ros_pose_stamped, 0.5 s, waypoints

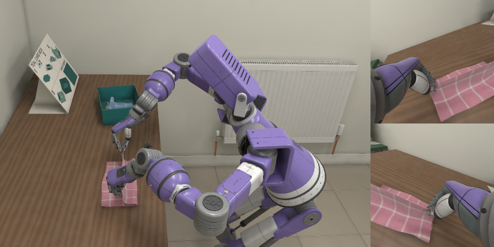R 567 -112 86, 0 31 -95, 100 0 0, 0, tips 14 40 124, 21 49 125, 2 48 126, -13 47 122. L 567 118 87, 0 -31 -95, -100 0 0, 0, tips 14 -42 124, 21 -52 126, 5 -48 126, -12 -47 122. Base. Camera 492 1199 1051, -11 -84 -54, -99 10 6
right_pose: {position: {x: 0.5673, y: -0.1119, z: 0.0862}, orientation: {x: -0.697, y: -0.699, z: -0.111, w: 0.112}}
right_gripper: {position: 0.0000}
right_thumb: {thumb_x: 0.0143, thumb_y: 0.0403, thumb_z: 0.1242}
right_index: {index_x: 0.0214, index_y: 0.0490, index_z: 0.1252}
right_middle: {middle_x: 0.0020, middle_y: 0.0476, middle_z: 0.1260}
right_ring: {ring_x: -0.0126, ring_y: 0.0469, ring_z: 0.1218}
left_pose: {position: {x: 0.5670, y: 0.1183, z: 0.0867}, orientation: {x: 0.698, y: -0.699, z: 0.110, w: 0.110}}
left_gripper: {position: 0.0000}
left_thumb: {thumb_x: 0.0143, thumb_y: -0.0420, thumb_z: 0.1243}
left_index: {index_x: 0.0213, index_y: -0.0522, index_z: 0.1262}
left_middle: {middle_x: 0.0051, middle_y: -0.0476, middle_z: 0.1258}
left_ring: {ring_x: -0.0121, ring_y: -0.0472, ring_z: 0.1219}
base: {forward: 0.0000, left: 0.0000, turn_left: 0.000}

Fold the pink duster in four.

right_pose: {position: {x: 0.5699, y: -0.1125, z: 0.0811}, orientation: {x: -0.699, y: -0.697, z: -0.098, w: 0.124}}
right_thumb: {thumb_x: 0.0196, thumb_y: 0.0735, thumb_z: 0.1073}
right_index: {index_x: 0.0185, index_y: 0.0283, index_z: 0.1149}
right_middle: {middle_x: 0.0050, middle_y: 0.0377, middle_z: 0.1205}
left_pose: {position: {x: 0.5711, y: 0.1180, z: 0.0817}, orientation: {x: 0.700, y: -0.696, z: 0.098, w: 0.123}}
left_thumb: {thumb_x: 0.0196, thumb_y: -0.0743, thumb_z: 0.1075}
left_index: {index_x: 0.0189, index_y: -0.0292, index_z: 0.1159}
left_middle: {middle_x: 0.0050, middle_y: -0.0373, middle_z: 0.1197}
base: {forward: 0.0003, left: 0.0000, turn_left: 0.000}
